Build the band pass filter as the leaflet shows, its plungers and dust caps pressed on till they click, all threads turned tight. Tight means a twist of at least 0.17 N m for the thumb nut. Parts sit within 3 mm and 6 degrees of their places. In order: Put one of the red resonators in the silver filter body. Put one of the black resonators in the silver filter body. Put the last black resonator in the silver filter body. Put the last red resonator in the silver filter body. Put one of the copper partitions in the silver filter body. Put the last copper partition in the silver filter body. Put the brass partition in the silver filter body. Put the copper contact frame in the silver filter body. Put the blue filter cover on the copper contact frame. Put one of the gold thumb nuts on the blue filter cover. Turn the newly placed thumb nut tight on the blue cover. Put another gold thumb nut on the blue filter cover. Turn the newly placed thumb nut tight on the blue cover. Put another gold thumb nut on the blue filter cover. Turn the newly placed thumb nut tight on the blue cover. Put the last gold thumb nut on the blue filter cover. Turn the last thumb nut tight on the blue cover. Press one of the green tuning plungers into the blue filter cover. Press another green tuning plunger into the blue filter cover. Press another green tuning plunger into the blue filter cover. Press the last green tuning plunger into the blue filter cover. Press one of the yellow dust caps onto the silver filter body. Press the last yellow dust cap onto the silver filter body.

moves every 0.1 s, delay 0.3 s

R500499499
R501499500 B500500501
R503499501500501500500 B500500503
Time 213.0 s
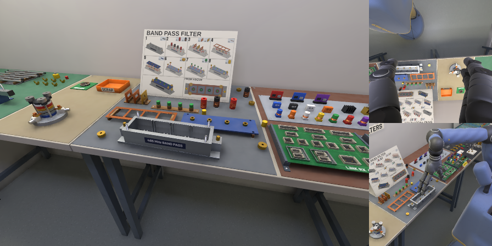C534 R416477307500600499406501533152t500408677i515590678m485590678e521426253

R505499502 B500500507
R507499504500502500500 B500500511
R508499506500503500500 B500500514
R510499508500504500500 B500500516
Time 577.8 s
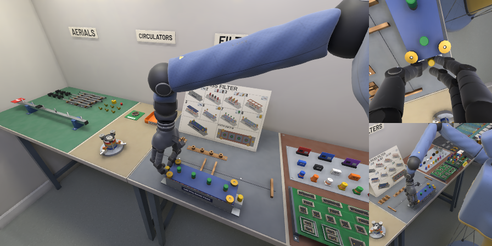C535 R481628359496599490429490431009t500482676i515519678m485509676e584505339

Rt500499500i500499500m500507501
R499495500m500506501
R499491499
R496489494504500498500
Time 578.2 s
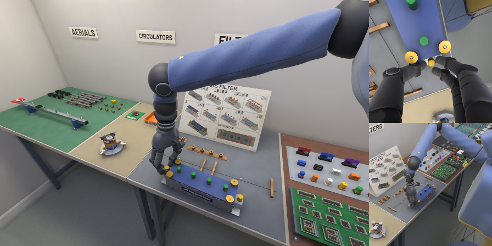C535 R481628359496599490429490431016t500480676i515520678m485516677e584505339

R493490488507500496500
R492493485509500496500e483482495
R493496487508500496500e484486496
R495500491t500499500e489494499
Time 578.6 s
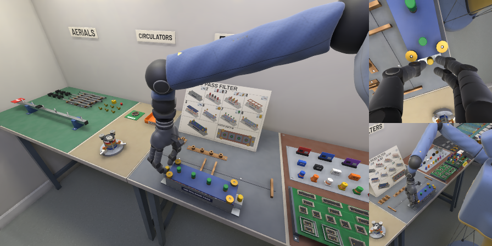C535 R480624357499600495429496430018t500479676i515520678m485519678e581500338

R497504496501500499500e495503502
R500508500
R500512500t500499501
R500515500
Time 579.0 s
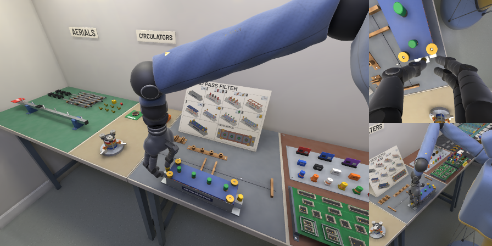C535 R479623354502600503429504430018t500479676i515520678m485519678e576496337

R499517499t500498503
R499517499t500496504
hold
R498517498t500494505
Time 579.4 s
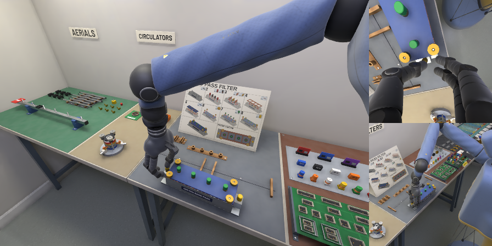C534 R479624355503600505428506430016t500482674i515520678m485519678e575497338

Rt500492506
R498515497t500491506
R498507497t500490507
R498497498
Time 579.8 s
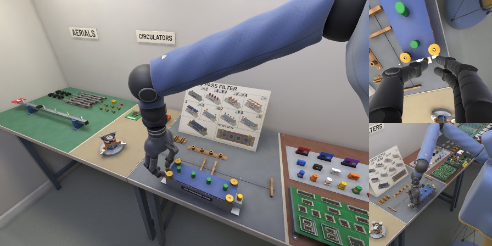C534 R479624356504600505428507431015t500483674i515520678m485519678e574497339

R499483499t500490505
R500468499t500489503i500502500m500503500e511483490
R499456498t500490498i500511500m500512500e509474486
R499453497t500487496i500519500m500520500e506474485
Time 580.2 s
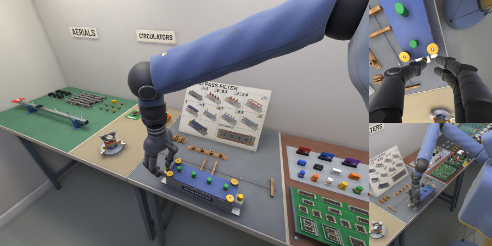C535 R479621355503600503429505430023t500474680i515520678m485519678e576495337

R499458498t500489497i500517500e505478486
R499465500t500493498m500511500e501473483
R498475500e497473483
R499484499e496479487
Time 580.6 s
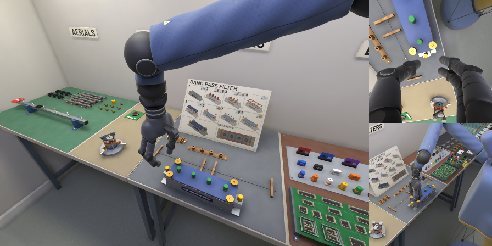C535 R479603354502600503429504430053t500461677i515536678m485536678e579484330

R499492499
hold
hold
hold
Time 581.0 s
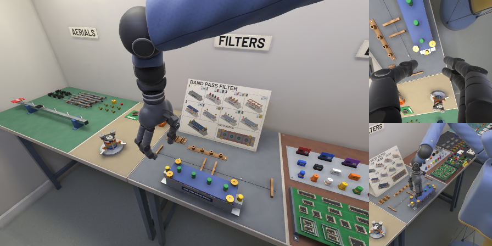C535 R479595354502600503429503430060t500458676i515540678m485540678e578475324

hold
hold
hold
hold
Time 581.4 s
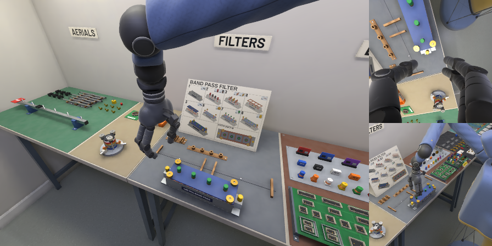C535 R479595354502600502428503430060t500458676i515540678m485540678e578475324

hold
hold
hold
hold
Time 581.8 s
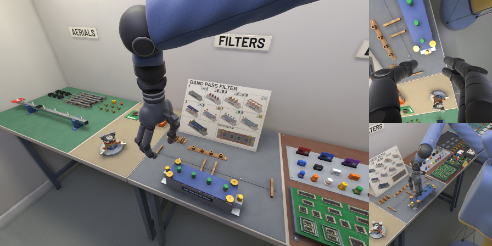C535 R479595354502600502428503430060t500458676i515540678m485540678e578475324

hold
hold
hold
hold
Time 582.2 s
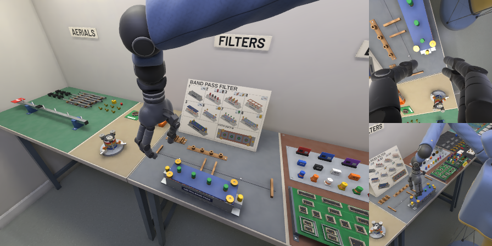C535 R479595354502600502428503430060t500458676i515540678m485540678e578475324

done
